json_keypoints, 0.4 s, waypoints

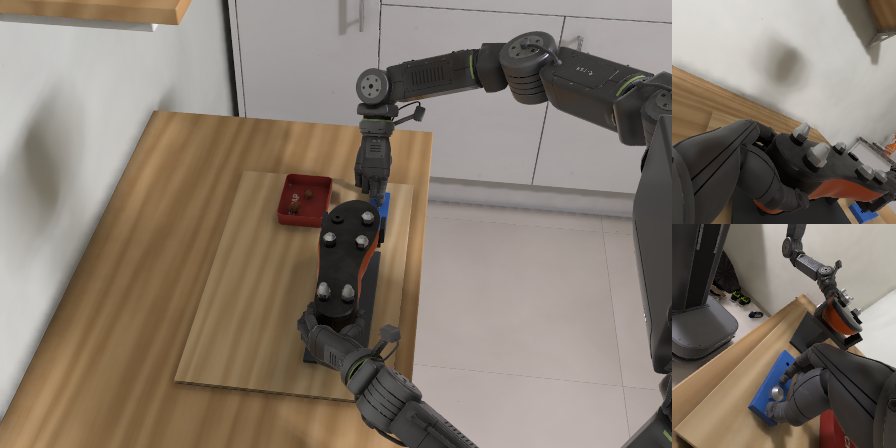R 502 -420 36, -1 2 -100, -3 100 2, 15, tips 13 20 105, 13 59 105, 6 37 62, -8 34 55, -18 33 50. L 532 -59 107, -1 -97 -26, -100 1 0, 59, tips 13 -5 105, 17 -77 106, 3 -76 106, -10 -75 102, -23 -73 92. Base. Camera 408 816 1118, 10 -72 -68, -99 -14 0
{"right": {"points": [502.8, -422.6, 155.9, 502.4, -437.7, 35.6, 501.4, -402.3, 36.3], "thumb": [12.8, 19.7, 104.8], "index": [12.9, 58.7, 105.4], "middle": [5.6, 36.6, 62.0], "ring": [-8.2, 34.1, 55.3], "little": [-18.3, 33.1, 49.9]}, "left": {"points": [533.1, 57.3, 138.1, 492.8, -58.4, 107.0, 572.1, -58.9, 107.0], "thumb": [12.7, -4.9, 104.8], "index": [17.3, -77.1, 105.9], "middle": [3.3, -76.3, 105.5], "ring": [-10.5, -74.8, 102.3], "little": [-23.2, -72.7, 92.4]}, "base": [0.0, 0.0, 0.000]}

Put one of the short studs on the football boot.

{"right": {"points": [502.8, -422.8, 155.6, 502.3, -433.7, 35.3, 501.5, -406.5, 35.9], "thumb": [12.8, 26.7, 103.9], "index": [13.0, 51.6, 104.5], "middle": [5.6, 36.5, 61.5], "ring": [-8.2, 34.3, 55.4], "little": [-17.9, 33.2, 49.4]}, "left": {"points": [533.0, 57.0, 138.0, 500.1, -58.8, 107.0, 564.4, -59.2, 107.0], "thumb": [13.7, -36.7, 99.7], "index": [17.1, -61.6, 106.0], "middle": [3.3, -66.6, 104.6], "ring": [-9.8, -70.4, 102.3], "little": [-23.6, -73.7, 91.6]}, "base": [0.1, 0.0, 0.000]}
